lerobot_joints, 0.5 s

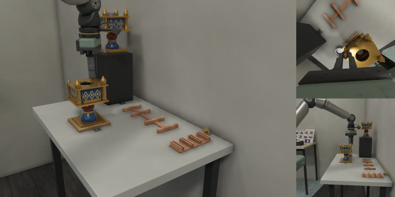R joints -36 32 -20 86 11 64 49, 564 213 156, 0 0 -100, -58 -81 0, 16. Torso joints 499. Base. Camera 230 -583 357, 55 77 -32, 82 -57 1
{"j1.pos": -35.8, "j2.pos": 31.8, "j3.pos": -19.7, "j4.pos": 86.0, "j5.pos": 11.3, "j6.pos": 64.1, "j7.pos": 49.4, "grip.pos": 15, "t1.pos": 498.6, "forward.pos": 0.0, "left.pos": 0.0, "turn_left.pos": 0.0}

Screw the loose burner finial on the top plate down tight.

{"j1.pos": -44.8, "j2.pos": 34.4, "j3.pos": -33.5, "j4.pos": 85.9, "j5.pos": 20.0, "j6.pos": 65.7, "j7.pos": 103.1, "grip.pos": 0, "t1.pos": 498.6, "forward.pos": -0.2, "left.pos": 0.0, "turn_left.pos": 0.0}
